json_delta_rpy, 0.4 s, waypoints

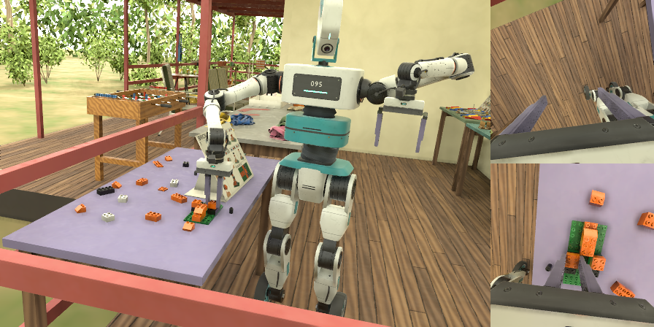R 557 -243 49, -1 0 -100, 20 -98 0, 31. L 329 361 326, 0 0 -100, 0 -100 0, 128. Base. Camera 1879 439 618, -89 -38 -26, -41 91 7

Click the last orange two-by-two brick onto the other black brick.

{"right": {"position": {"x": 0.9, "y": -0.8, "z": -7.1}, "rotation": {"roll": 0.0, "pitch": -0.1, "yaw": 0.0}, "grip": 0.00}, "left": {"position": {"x": 0.1, "y": 0.0, "z": -0.1}}}
